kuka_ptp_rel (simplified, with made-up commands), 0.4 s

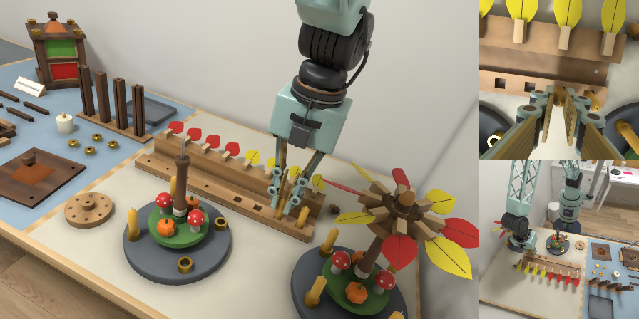R joints 12 39 97 0 44 -12, 815 -171 73, 0 0 -100, 0 -100 0, 15. Torso joints 18. Camera 303 -232 512, 77 26 -58, 42 -90 15

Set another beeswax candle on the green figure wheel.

PTP_REL {A1 -0.17, A2 -2.11, A3 -0.56, A4 -0.01, A5 2.67, A6 0.18}
GRIP(8.9)
